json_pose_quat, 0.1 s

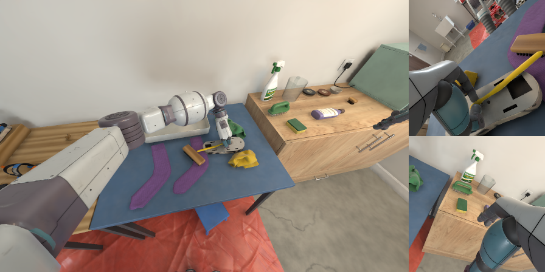R 491 -590 330, 0 0 -100, 100 0 0, 119, tips 21 -14 152, 30 130 154, 6 130 155. L 689 -91 36, 3 -20 -98, 95 32 -3, 0, tips 25 -44 134, 27 -71 136, 8 -56 78. Base. Head 3 49. Camera 195 5 659, 66 3 -75, 5 -100 0
{"right": {"position": [0.491, -0.590, 0.330], "rotation": [0.001, 0.707, 0.708, 0.000], "gripper": 0.119, "thumb": [0.021, -0.014, 0.152], "index": [0.030, 0.130, 0.154], "middle": [0.006, 0.130, 0.155]}, "left": {"position": [0.689, -0.091, 0.036], "rotation": [0.074, 0.577, 0.810, -0.074], "gripper": 0.000, "thumb": [0.025, -0.044, 0.134], "index": [0.027, -0.071, 0.136], "middle": [0.008, -0.056, 0.078]}, "base": [0.000, 0.000, 0.000], "head": [0.049, 0.848]}

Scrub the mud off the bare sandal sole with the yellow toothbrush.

{"right": {"position": [0.491, -0.591, 0.330]}, "left": {"position": [0.695, -0.091, 0.037], "rotation": [0.067, 0.642, 0.760, -0.079], "gripper": 0.001, "thumb": [0.027, -0.055, 0.129], "index": [0.029, -0.061, 0.130]}}
